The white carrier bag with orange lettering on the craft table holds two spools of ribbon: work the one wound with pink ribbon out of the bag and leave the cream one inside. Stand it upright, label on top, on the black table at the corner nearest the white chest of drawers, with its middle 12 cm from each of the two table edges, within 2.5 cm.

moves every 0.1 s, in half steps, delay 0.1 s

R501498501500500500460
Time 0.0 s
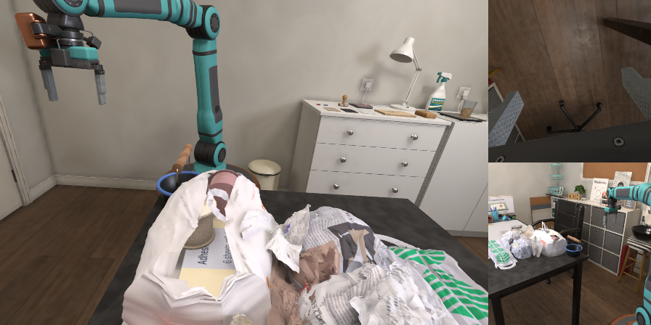C523 R397537413500600500600500503110

R513498499497500500460
R529498496494500500460
R557500489487502501460
R584502483482502500477
R606504477476502500500
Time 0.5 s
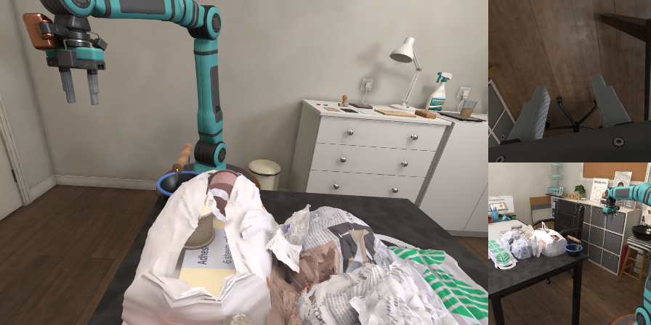C523 R402537411500600496600500502044

R620504475473502500500
R626504472472502501500
R629506473470502500500
R629504473470502500500
R629504473472502499500
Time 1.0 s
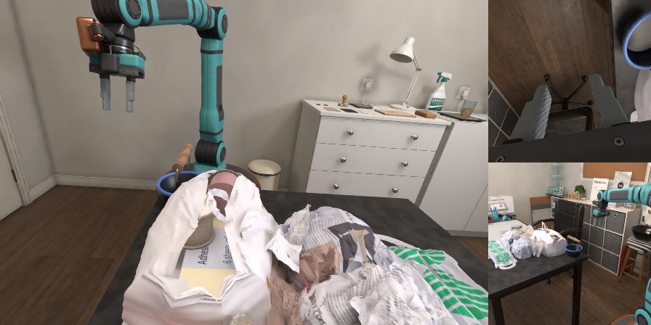C523 R428539405499597477600501501044

R627504471472504499500
R627506471472504499500
R626508472470502500500
R627510474470502500500
R627512474470502500500
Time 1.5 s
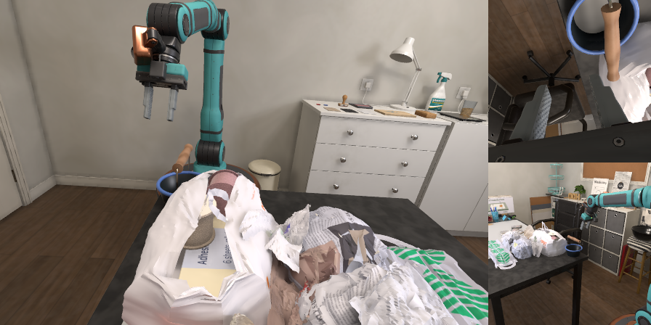C523 R455541399498590458600502498044

R626512472472502499500
R626516472472502499500
R626518472472502499500
R622520474472502499500
R616520476473502497500
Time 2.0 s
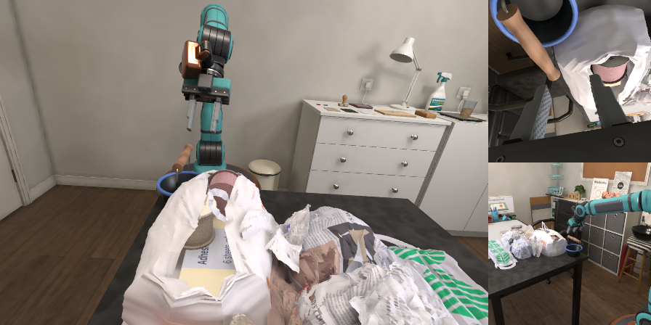C523 R479544393496581442600502496044

R597518479477500499500
R574512484483500499500
R546506491489500499500
R521502497
hold
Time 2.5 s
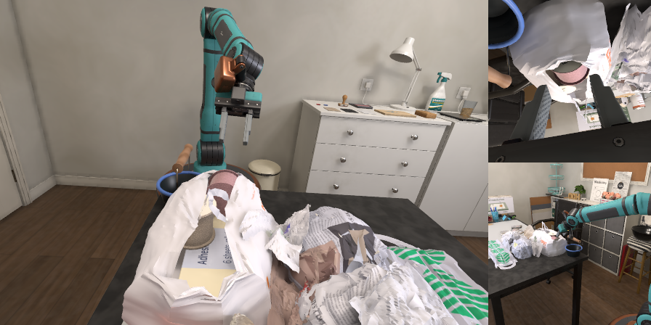C523 R498547388496571430600501494044

hold
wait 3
R498496504
R497494503
hold
R499496501
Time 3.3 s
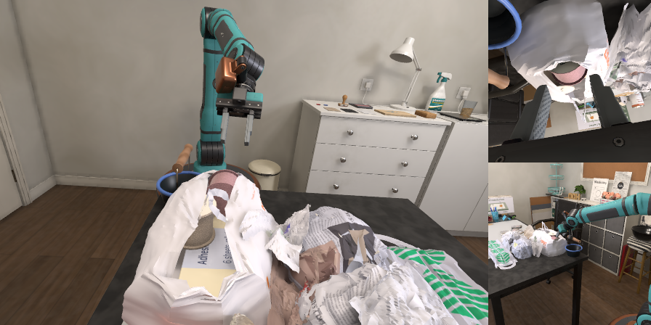C523 R499548389496571429600500494044

hold
hold
R496498487500500500476
R494498470
R492500440
R487502417
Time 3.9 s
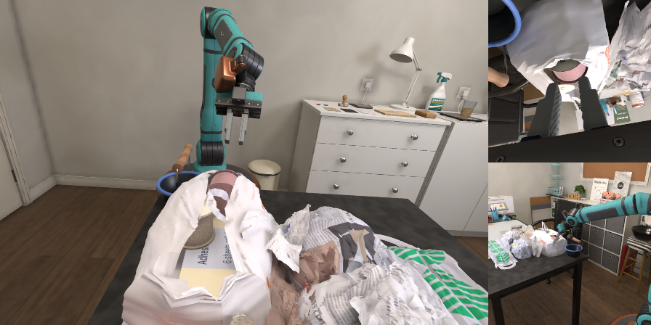C523 R499547387496571429600500495020

R484500399
R483504392
R487514396
R488528406
R491538425
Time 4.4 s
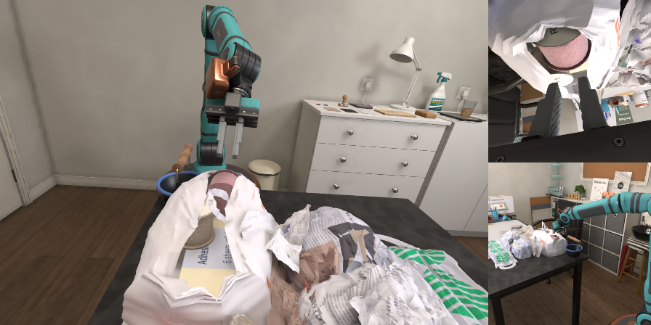C523 R496549366496571430600500495020

R493542442
R496536457
R497528470500500500540
R498516483500500500540
R497506494500500500540
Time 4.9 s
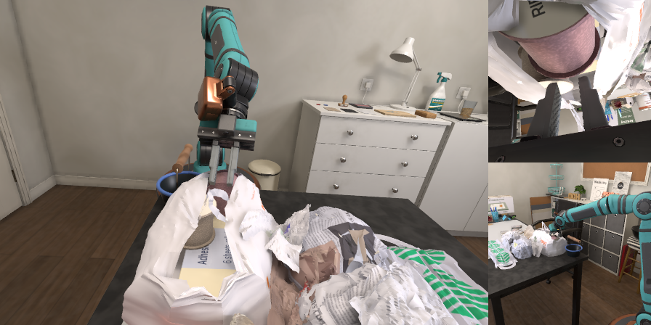C523 R495557353496571430600500495032

R499500501497500500540
R500496503499500499524
hold
R500498503500500500500
R501508510
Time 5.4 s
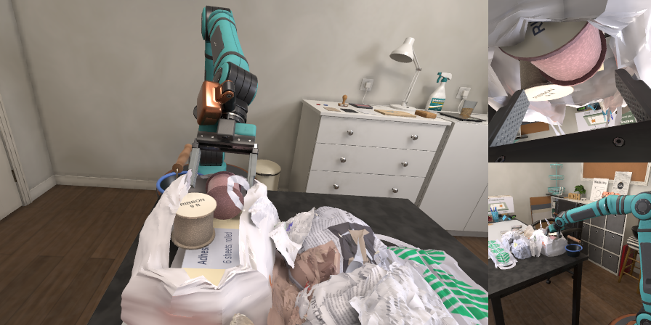C523 R494558352496571429600500495096

R500518518
R501530528
R502536536
R504540540
R502538538
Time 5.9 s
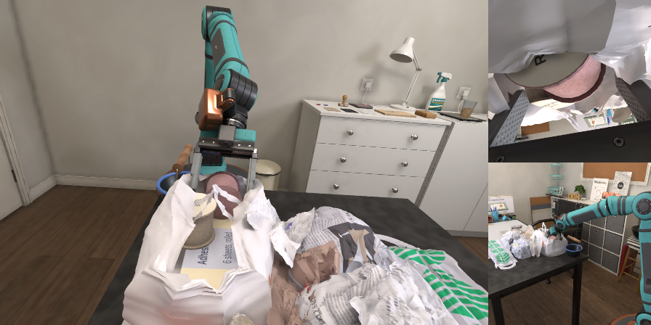C523 R495563356496571429600500495096

R501534534
R501526528
R500514518
R499506511
hold
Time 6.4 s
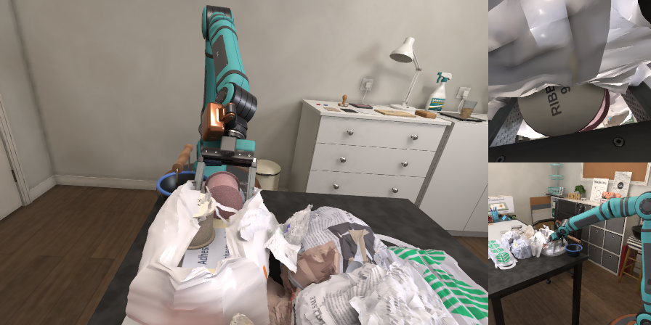C523 R495570362496570429600500494096

hold
hold
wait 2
R499498496500494500490
R499498490500488500490
R498498486500484500500
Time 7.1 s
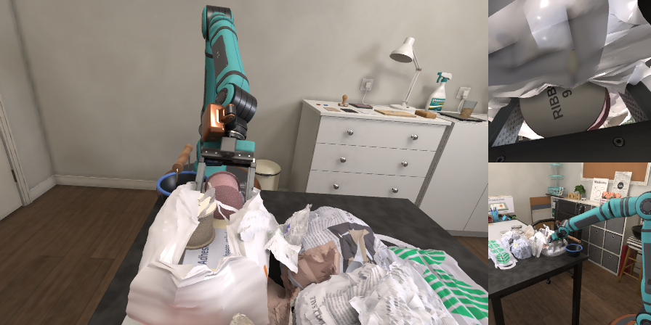C523 R495570362496571429600500495086

R498498486500484500500
R496498490
R499498496
R500498500500498500503
R501498501500500500490
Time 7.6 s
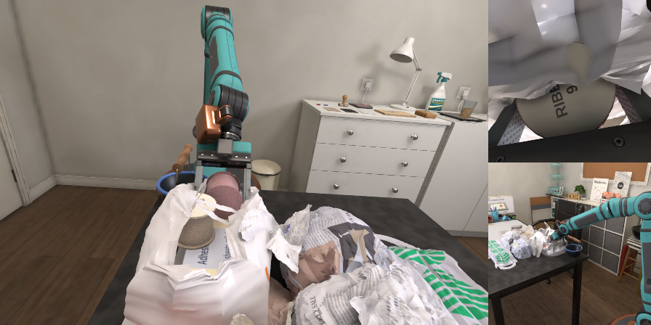C523 R495570359503571429600500504086

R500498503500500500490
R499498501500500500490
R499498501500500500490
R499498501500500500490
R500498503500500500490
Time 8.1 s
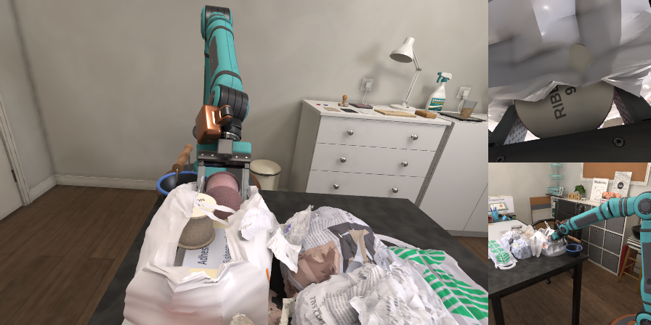C523 R495571359503571429600500505077

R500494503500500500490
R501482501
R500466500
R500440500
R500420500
